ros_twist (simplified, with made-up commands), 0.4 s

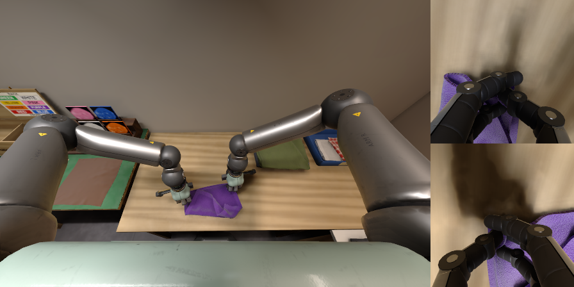R 408 -84 792, 0 0 -100, -97 -24 0, 1, tips 0 -7 145, 23 -10 140, 0 11 147, -23 -2 144. L 349 146 792, 0 0 -100, 97 23 0, 0, tips 0 4 143, 23 13 140, 0 -12 148, -23 0 145. Base. Head 0 52. Camera 131 1 1490, 61 0 -79, 0 -100 0

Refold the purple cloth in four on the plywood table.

right_twist: {linear: {x: 0.009, y: -0.002, z: 0.056}, angular: {x: 0.00, y: 0.00, z: 0.00}}
right_gripper: {position: 0.000}
right_thumb: {thumb_x: 0.000, thumb_y: 0.000, thumb_z: 0.000}
right_index: {index_x: 0.000, index_y: 0.000, index_z: 0.000}
right_middle: {middle_x: 0.000, middle_y: 0.000, middle_z: 0.000}
right_ring: {ring_x: 0.000, ring_y: 0.000, ring_z: 0.000}
left_twist: {linear: {x: 0.008, y: 0.003, z: 0.059}, angular: {x: 0.00, y: 0.00, z: 0.00}}
left_gripper: {position: 0.000}
left_thumb: {thumb_x: 0.000, thumb_y: 0.000, thumb_z: 0.000}
left_index: {index_x: 0.000, index_y: 0.000, index_z: 0.000}
left_middle: {middle_x: 0.000, middle_y: 0.003, middle_z: -0.002}
left_ring: {ring_x: 0.000, ring_y: 0.000, ring_z: 0.000}
cmd_vel: {linear: {x: 0.000, y: 0.000}, angular: {z: 0.000}}
head: {pan: 0.00, tilt: 0.00}
